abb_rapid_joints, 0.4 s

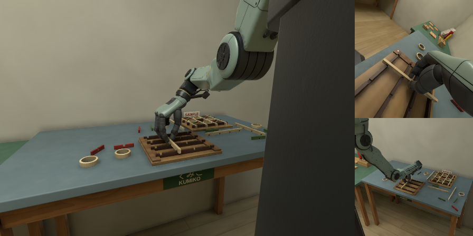R joints -23 26 62 37 -97 -103, 494 308 47, -1 2 -100, -61 79 2, 5, tips 20 43 149, 31 68 150, 8 66 149, -13 50 71. Torso joints 776. Base. Camera -163 153 278, 96 18 -22, 18 -98 0
MoveAbsJ [-23.3,26.2,61.9,37.3,-97.2,-102.6], vmax, fine, tool0;
g_MoveTo 4.7;
Set_thumb [20.2,43.3,148.5];
Set_index [30.5,68.1,149.7];
Set_middle [7.6,66.0,149.3];
Set_ring [-13.2,49.6,71.4];
Set_torso [776.1];
Set_base [0.0,0.0,0.0];

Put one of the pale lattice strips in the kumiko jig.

MoveAbsJ [-23.2,26.5,59.7,37.1,-95.7,-103.8], vmax, fine, tool0;
g_MoveTo 0.0;
Set_thumb [19.3,48.3,147.5];
Set_index [30.8,66.2,149.3];
Set_middle [7.4,62.9,147.9];
Set_ring [-13.2,49.7,71.3];
